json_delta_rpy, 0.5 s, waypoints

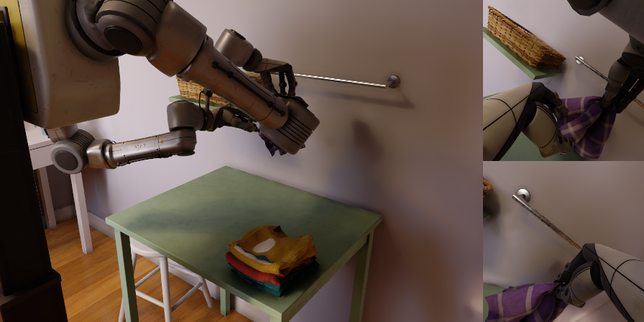R 656 -164 394, 25 -26 -93, 87 -35 34, 0, tips 16 38 135, 26 52 135, 4 53 136, -11 51 131. L 577 -108 320, 62 -71 -34, -75 -66 0, 44, tips 14 -21 134, 25 -81 135, 6 -81 135, -11 -82 132. Base. Camera -352 -831 662, 72 59 -36, 64 -77 0

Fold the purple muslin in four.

{"right": {"position": {"x": -0.3, "y": 0.2, "z": 0.1}, "thumb": {"thumb_x": 3.8, "thumb_y": 31.9, "thumb_z": -13.9}, "index": {"index_x": -5.5, "index_y": -17.0, "index_z": -8.1}, "middle": {"middle_x": 1.5, "middle_y": -11.2, "middle_z": -5.4}, "ring": {"ring_x": 0.0, "ring_y": -0.1, "ring_z": 0.0}}, "left": {"position": {"x": 20.8, "y": -26.3, "z": -10.5}, "thumb": {"thumb_x": -0.5, "thumb_y": 0.2, "thumb_z": 0.0}, "index": {"index_x": 0.0, "index_y": -0.1, "index_z": 0.0}, "middle": {"middle_x": 0.0, "middle_y": -0.1, "middle_z": 0.0}, "ring": {"ring_x": 0.0, "ring_y": -0.1, "ring_z": 0.0}}, "base": {"forward": 0.1, "left": 0.1, "turn_left": 0.0}}
